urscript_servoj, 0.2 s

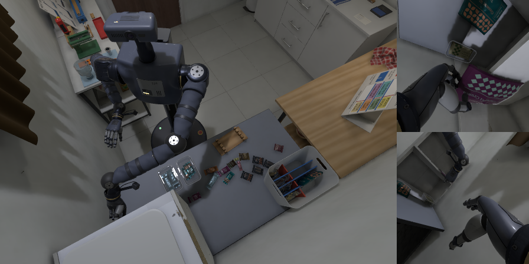R joints -53 38 -12 130 -109 -33 122, 326 -234 160, 79 4 -62, 61 13 78, 96, tips 15 -12 123, 21 106 124, 4 106 125, -13 107 122, -28 104 102. L joints 82 -6 -90 50 42 -68 -101, 755 -36 297, 97 18 -15, 13 11 98, 21, tips 17 -21 106, 17 -72 108, 6 -43 74, -10 -40 66, -22 -39 59. Torso joints 749. Base. Camera 690 336 1274, -40 -8 -91, -13 99 -3
servoj([-0.9186, 0.6661, -0.2167, 2.2765, -1.8951, -0.5830, 2.1232]) # right
rq_move(0) # right
set_thumb([0.015, -0.012, 0.123]) # right
set_index([0.021, 0.106, 0.124]) # right
set_middle([0.004, 0.106, 0.125]) # right
set_ring([-0.013, 0.107, 0.122]) # right
set_little([-0.028, 0.104, 0.102]) # right
servoj([1.4385, -0.1052, -1.5717, 0.8661, 0.7298, -1.1845, -1.7542]) # left
rq_move(198) # left
set_thumb([0.017, -0.021, 0.106]) # left
set_index([0.017, -0.072, 0.108]) # left
set_middle([0.006, -0.043, 0.074]) # left
set_ring([-0.010, -0.040, 0.066]) # left
set_little([-0.022, -0.039, 0.059]) # left
set_torso([0.749])
set_base([0.000, 0.000, 0.0000])

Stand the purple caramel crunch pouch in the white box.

servoj([-0.9188, 0.6669, -0.2167, 2.2761, -1.8956, -0.5837, 2.1244]) # right
servoj([1.4427, -0.1041, -1.5760, 0.8331, 0.7472, -1.1579, -1.7795]) # left
set_index([0.017, -0.071, 0.108]) # left
set_middle([0.006, -0.044, 0.074]) # left
set_little([-0.021, -0.039, 0.059]) # left
set_base([0.000, 0.000, 0.0003])
